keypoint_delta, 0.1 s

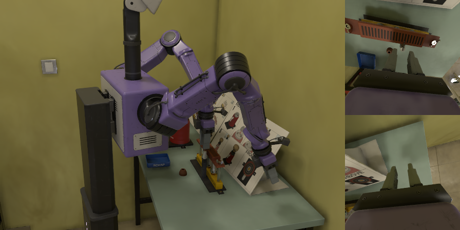R 386 682 1126, 40 91 8, 18 0 -98, 30. L 146 644 1324, 1 100 0, 24 -1 -97, 30. Base. Camera 814, 1 36 93, 100 -1 0

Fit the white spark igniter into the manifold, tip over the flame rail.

R500500500 L495473510523495490524502490 B500500500
